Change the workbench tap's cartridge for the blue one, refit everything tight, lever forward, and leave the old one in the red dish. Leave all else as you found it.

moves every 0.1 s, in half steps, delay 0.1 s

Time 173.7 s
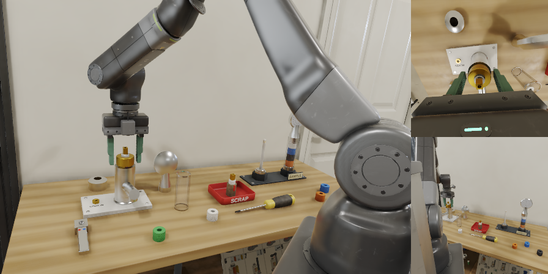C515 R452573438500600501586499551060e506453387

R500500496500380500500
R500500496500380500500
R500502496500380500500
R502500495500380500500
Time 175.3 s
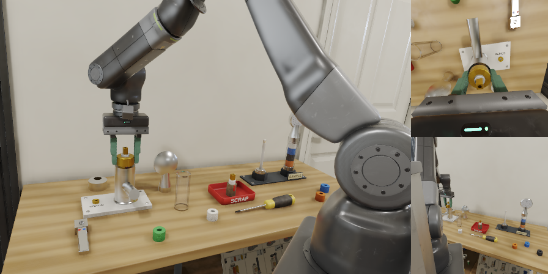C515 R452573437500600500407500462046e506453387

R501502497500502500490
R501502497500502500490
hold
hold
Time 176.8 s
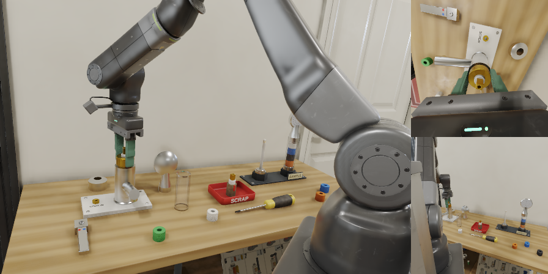C515 R452573438500600500443500582046e506453387

R502502499500620500500
R504502498500620500500
R504502498500620500500
R503502496500620500500
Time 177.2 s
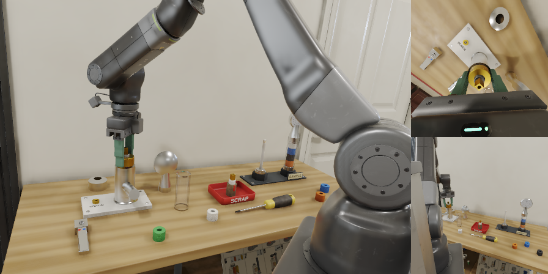C515 R452573438500600500529500596046e506453387

R504502495500622500500
R504502495500622500500
R504502495500620500500
R504502495500620500500
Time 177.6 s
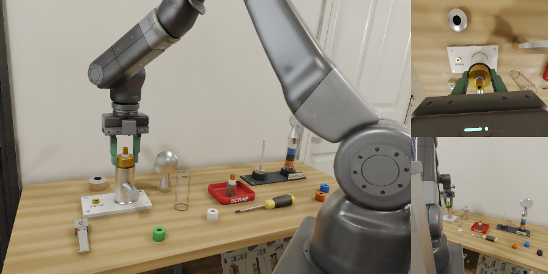C515 R452574438500600500593500537046e506453387

R504502495500620500500
R503502494500620500500
R503502494500620500500
R503502494500620500500
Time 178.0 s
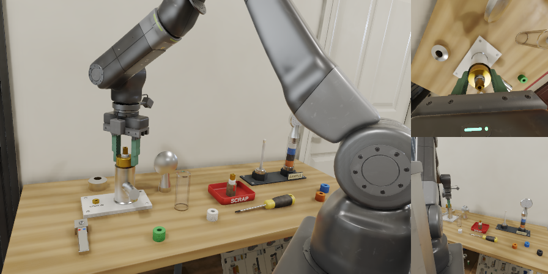C515 R453574438500600500587500452046e506453387

R503502494500620500500
R501502493500612500514
R502502495500570500500
hold
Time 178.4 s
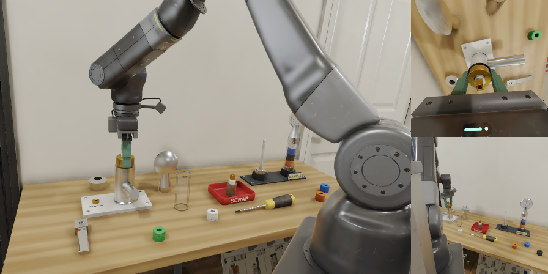C515 R453574438500600500524500403049e506453387

hold
R500500496500492500500
R501500497500452500500
R501500497502408499500
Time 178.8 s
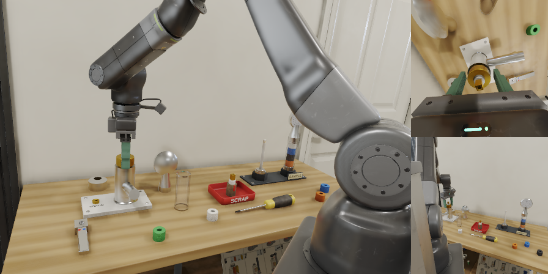C515 R453574438500600500526500403060e506453387

R499500498502386499500
R499500498500382500500
R499502498500380500500
R501502497500380500500
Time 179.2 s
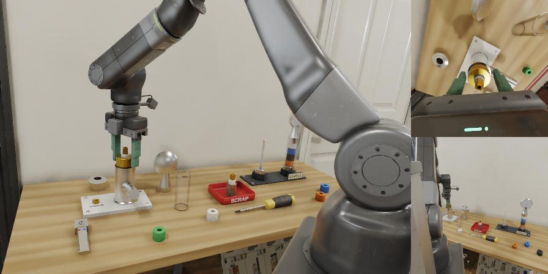C515 R453574438500600500589500454060e506453387

R500500496500380500500
R500500496500380500500
R498500496500380500500
R498502496500380500500
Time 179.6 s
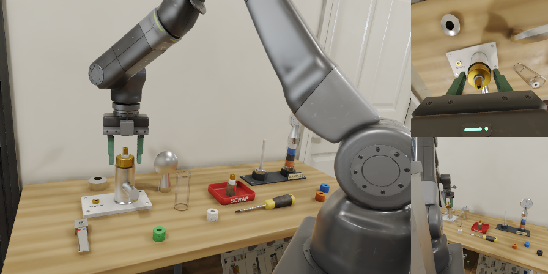C515 R452574438500600500591500541060e506453387

R500502496502378499500
R502500495502378499500
R502500495500380500500
R500500496500380500500
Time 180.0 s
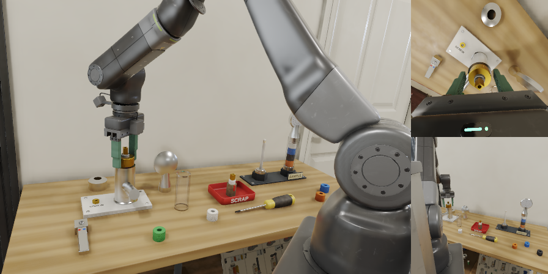C515 R452574438500600500525500597060e506453387

R500502496500380500500
R502502495502380499500
R502500495502380499500
R502500495500380500500
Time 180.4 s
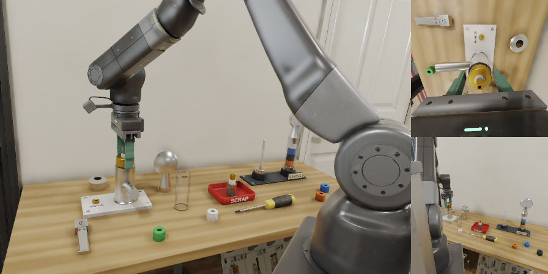C515 R452574438500600500440500580060e506453387

R503500496500380500500
R503502496500380500500
R503500496500382500500
R503500496500390500460
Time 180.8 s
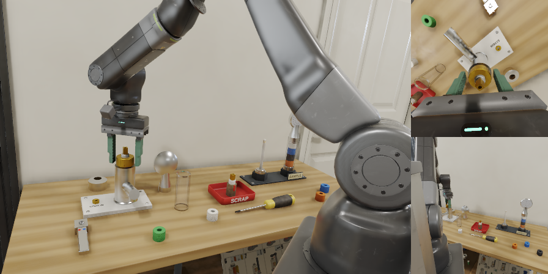C515 R452574437500600500400500504060e506453387

R503500496502430499460
R503502496502474499460
hold
hold
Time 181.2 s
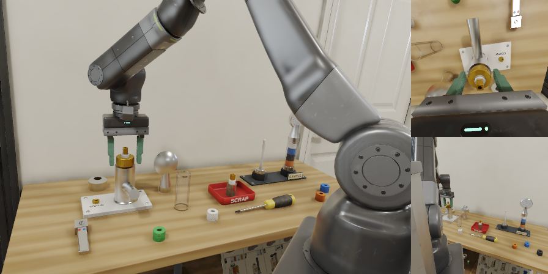C515 R453574437500600500407501462049e506453387

R501500497500502500490
R501500497500502500490
R501500497500500500490
hold
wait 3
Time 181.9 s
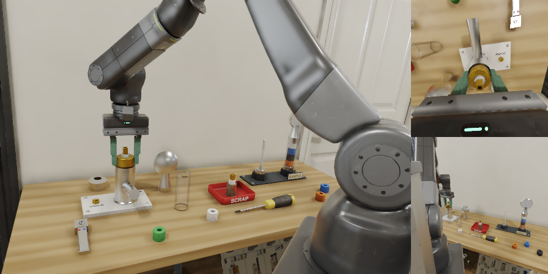C515 R453574437500600500407500463046e506453387

R501500497500548500500
R501500497500598500500
R501500497501618502500
R501500497501620502500
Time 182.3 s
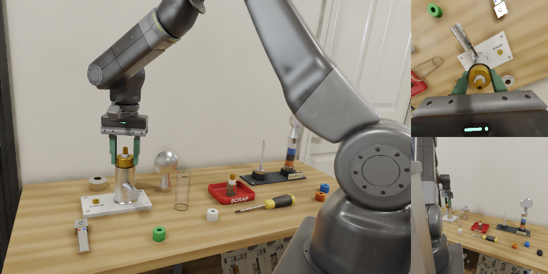C515 R452574437500600500400500507046e506453387

R501500497501622502500
R502500499500622500500
R504500498500622500500
R504500498500622500500
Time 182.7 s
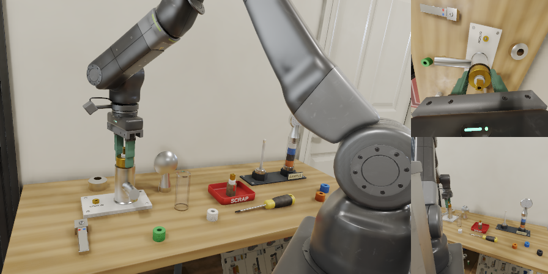C515 R452574438500600500443500582046e506453387

R504500498500622500500
R505500497500622500500
R505500497502622499500
R505500497500622500500
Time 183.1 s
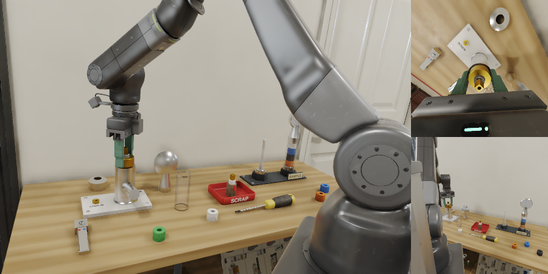C515 R452574438500600500528500596046e506453387

R507500496500622500500
R506500494500622500500
R506500494500622500500
R505500493500620500500
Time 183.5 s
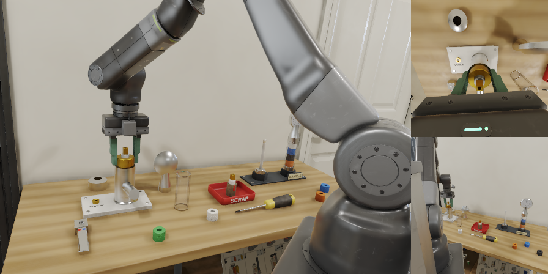C515 R452574439500600501593500538046e506453387

R505500493500620500500
R505500493500622500500
R504500491500622500500
R502498492500622500500
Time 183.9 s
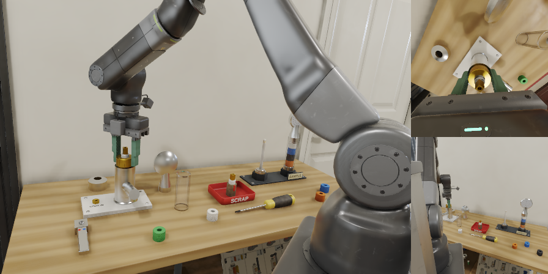C515 R453574439500600501588500452046e506453387

R502498492500620500500
R503500494501614502500
R503500494501574502500
hold
